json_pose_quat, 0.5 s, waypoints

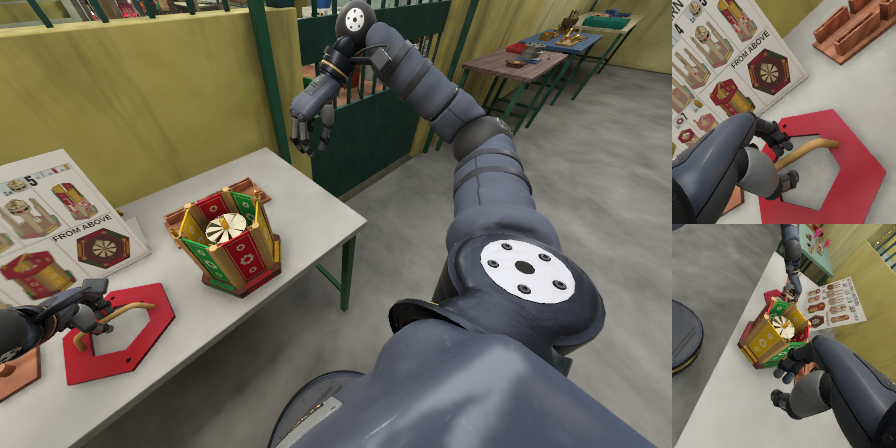R 481 -320 271, 0 0 -100, 17 99 0, 14, tips 15 32 124, 24 61 126, 7 61 125, -10 40 66, -21 40 59. L 547 205 52, 1 0 -100, -100 -1 -1, 27, tips 15 -26 124, 24 -67 125, 6 -68 125, -10 -40 66, -21 -39 60. Base. Camera 109 -52 535, 49 -44 -75, -66 -75 0
{"right": {"position": [0.481, -0.320, 0.271], "rotation": [0.001, -0.086, -0.996, -0.001], "gripper": 0.014, "thumb": [0.015, 0.032, 0.124], "index": [0.024, 0.061, 0.126], "middle": [0.007, 0.061, 0.125], "ring": [-0.010, 0.040, 0.066], "little": [-0.021, 0.040, 0.059]}, "left": {"position": [0.547, 0.205, 0.052], "rotation": [0.002, -0.712, 0.702, -0.002], "gripper": 0.027, "thumb": [0.015, -0.026, 0.124], "index": [0.024, -0.067, 0.125], "middle": [0.006, -0.068, 0.125], "ring": [-0.010, -0.040, 0.066], "little": [-0.021, -0.039, 0.060]}, "base": [0.000, 0.000, 0.000]}

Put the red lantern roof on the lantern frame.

{"right": {"gripper": 0.013, "middle": [0.006, 0.061, 0.125]}, "left": {"position": [0.547, 0.205, 0.053], "gripper": 0.012, "thumb": [0.015, -0.034, 0.124], "index": [0.024, -0.059, 0.125], "middle": [0.006, -0.061, 0.125]}}
